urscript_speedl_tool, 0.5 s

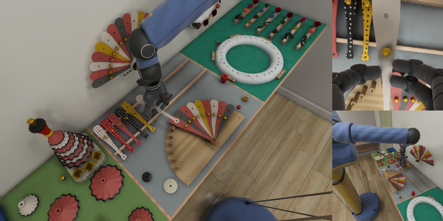R -91 712 430, -1 100 2, 64 -1 77, 15, tips 0 -22 159, 15 17 161, -15 14 160. Base. Camera 1590, -6 86 51, 100 8 0

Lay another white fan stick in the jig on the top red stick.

speedl(in_tool([-0.218, 0.050, -0.002, 0.01, 0.00, -0.34]), a=5)
rq_move(255)
set_thumb([0.000, 0.000, 0.000])
set_index([0.000, 0.000, 0.000])
set_middle([0.000, 0.000, 0.000])
set_base([0.000, 0.000, 0.000])
